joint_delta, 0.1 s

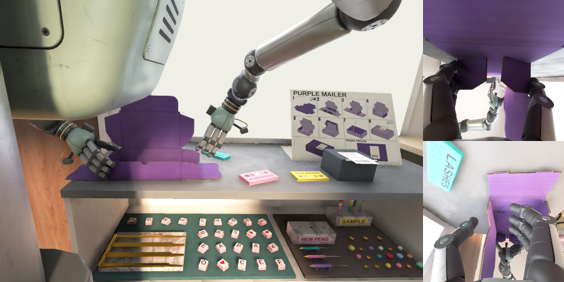R joints 90 50 -112 95 -41 14 -47, 580 -178 801, 14 50 -86, -99 -2 -17, 57, tips 0 -38 145, 23 37 147, 0 36 146, -23 37 146. L joints 78 50 -118 92 -12 31 -40, 521 107 761, 2 -83 -56, 100 2 1, 126, tips 0 75 145, 23 -68 148, 0 -73 146, -23 -72 146. Torso joints 671. Base. Camera -163 -166 1029, 96 -4 -28, -4 -100 4

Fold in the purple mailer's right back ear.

R503433490451447510530501t500500500i500500500m500500500r500501500 L493497499495506497496488t500484505i500510503m500515504r500507503 B500500500
